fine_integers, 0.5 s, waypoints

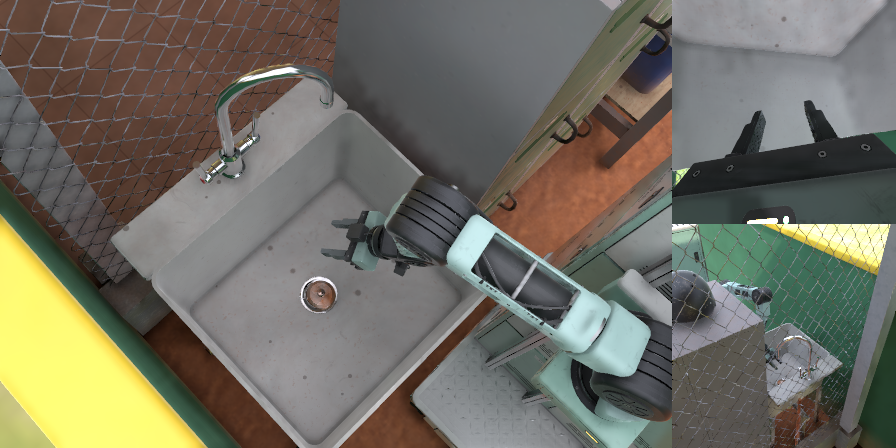R 312 -650 809, 32 -66 -68, 90 44 0, 55. Camera 684 -379 2271, -26 -19 -95, -71 70 6
31217,-65003,80902,12683,20270,-5520,5522

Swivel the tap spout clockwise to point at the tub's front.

24283,-69614,98455,13150,19405,-6185,5969
